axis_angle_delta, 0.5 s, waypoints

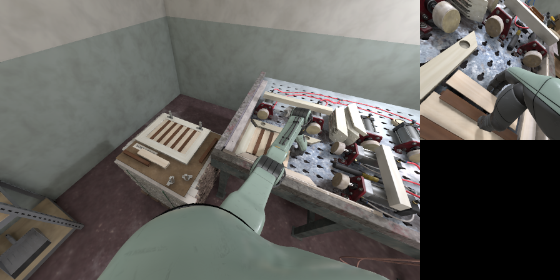R 474 -601 835, 23 25 -94, -63 -70 -34, 69, tips 19 12 149, 31 100 150, 8 100 150, -14 48 77. Base. Head -15 50. Camera 104 -20 1520, 62 -17 -77, -26 -97 0

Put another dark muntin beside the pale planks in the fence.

position: 1.1 1.2 0.1; rotation: -0.67 0.70 0.23 0.2; gripper: 7.0; thumb: 0.0 0.0 0.0; middle: 0.0 0.0 0.0; ring: 0.0 0.0 0.1
base: 0.0 0.0 0.0
